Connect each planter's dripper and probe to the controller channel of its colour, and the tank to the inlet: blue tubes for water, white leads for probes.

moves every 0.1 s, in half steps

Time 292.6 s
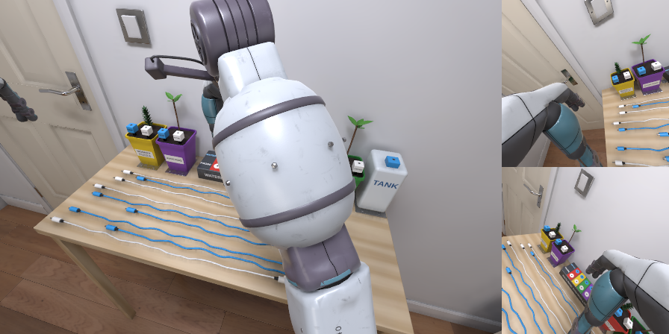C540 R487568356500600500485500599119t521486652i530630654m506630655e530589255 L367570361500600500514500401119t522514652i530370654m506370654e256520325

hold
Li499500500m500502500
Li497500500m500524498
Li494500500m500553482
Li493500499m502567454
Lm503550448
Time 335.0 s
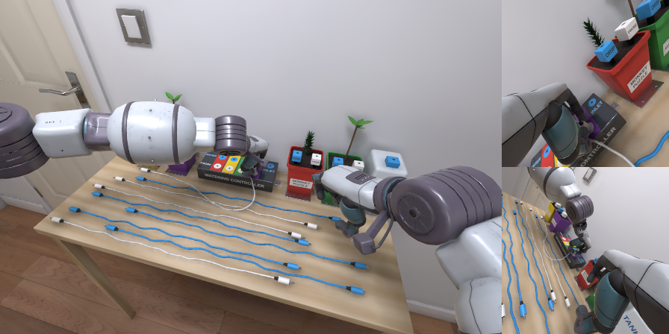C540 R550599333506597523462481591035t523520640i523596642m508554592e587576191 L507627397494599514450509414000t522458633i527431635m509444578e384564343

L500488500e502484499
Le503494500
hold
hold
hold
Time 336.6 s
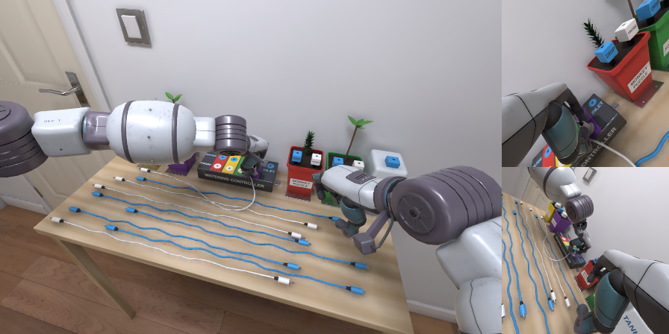C540 R550599333506597523462481591031t524522636i524594638m508554592e587576191 L507627397494599515451510414000t522458634i527431636m509444579e384563343

Rt500510497i501490497 Lt502505500i499490499m500502511
Rt500508499i501490499 Lt502506501i498489500m500500509
Ri501495500 Lt502507500i498490500m499499511
Rt500503500i500497500 Lt501503500i500496501m499499510
Rt501500500 Li500500501
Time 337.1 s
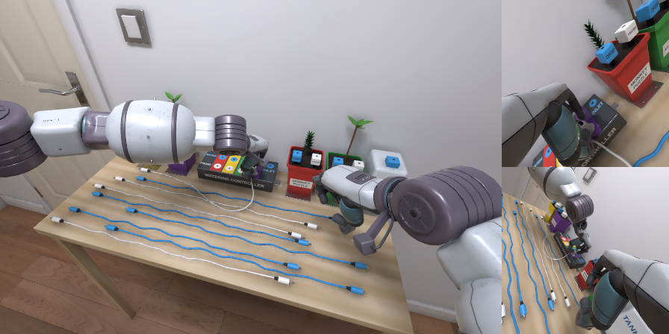C540 R550599333506597523462481591015t524533634i526583635m508554592e587576191 L507627397494599515451510414012t524464633i526418635m508446593e384563343

Rt500501500i500499500 Lt500499500i500502500m500499505
Rt500499499i500498499
Rt500504498i501494498m500500497
Rt500500499i500499500m500500501
Rt500504499i500498499m500500499 Lm500500501
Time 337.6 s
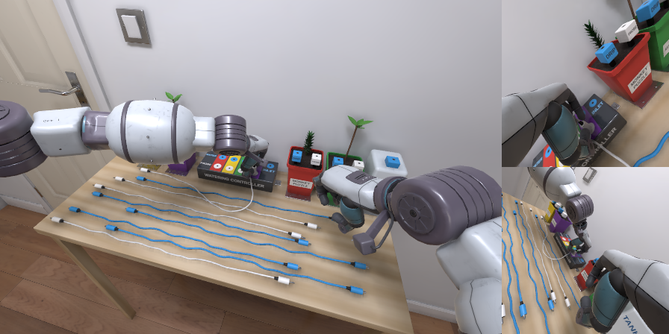C540 R550599333506597523462481591011t524535632i526579634m509554592e587576191 L507627397494599515451510414010t525463633i526420635m508445597e384563343

Rt500499501i500503501m500500502 Lm501500500
Ri500502501 L503496498m500500499
L512468486m500500499
L519436470m500500498
L511406449m500500498e499446496
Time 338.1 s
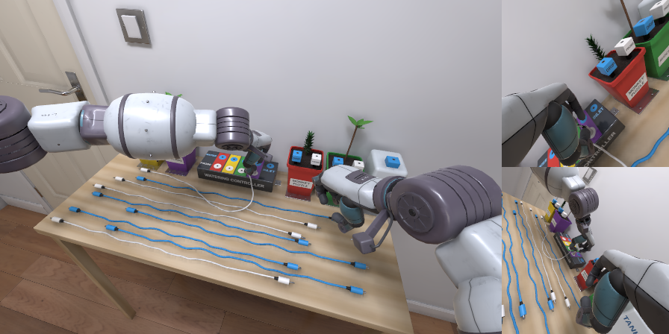C540 R550599333506597523462481591012t524535633i526581635m509554593e587576191 L509619393494599515451510414010t525463633i526420635m509446595e385560343

L485396438m500500498e475436497
L443404443498498501500e439438500
L406428461496496501500e410452502
L379462488494494499500e386476503
R492500503 L365488509492494499500e372498501
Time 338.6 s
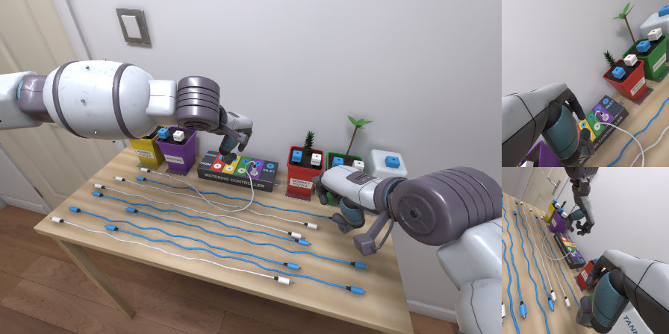C540 R549599333506597523462481591012t524535633i526581635m509554593e587576191 L490600383495599514453509412010t525463633i526420635m509446593e368548343

R469494512499502506500e500514526 L359504521492494499500e367506492
R436490522496502511500e499524551 L358506522492494499500e369508485
R403482532494502518500e497532578 L358504522492492499500e373508477
R380484538492502522500e493542599 L358508522490492500500e376514475
R372480544491504525500e488542608 L359508524492492499500e380514469
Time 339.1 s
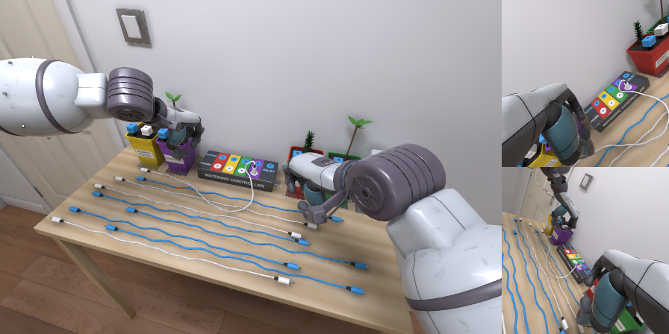C540 R528596339493598519467480592013t524535633i526581635m509554593e587583205 L455602388495600507458504409010t525463633i526420635m509446593e335550339

R372478544491504525500e482540610 L362504524492492499500e381512464
R372478541491502525500e478538608 L361504520492492499500e386512457
R373480538491502525500e472532608 L361502520492494499500e392514452
R374480540491502525500e468528606 L360504523494494499500e395514447
R374480543493504523500e461526606 L362506521494494499500e401514445
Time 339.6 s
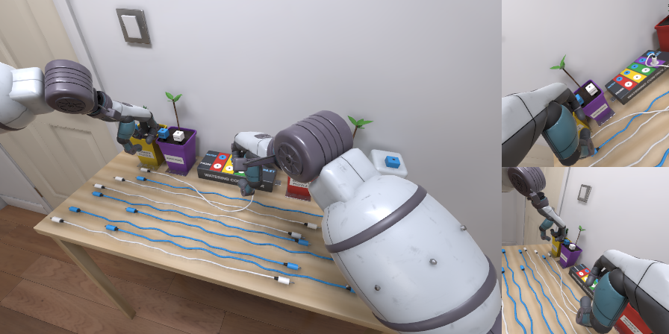C540 R495590350473595512473481594013t524535633i526581635m509554593e581592233 L420603393497600501464500407010t525463633i526420635m509446593e306553328

R374480543493504523500e456524606 L362506521493492498500e407516443
R372480541494504525500e452522601 L364512520492492499500e413518441
R372480541492502526500e448522599 L372534521493494501500e424524445
R374482540492502526500 L391564519494494499500e436534451
R375482541491502525500 L431600516e461540470
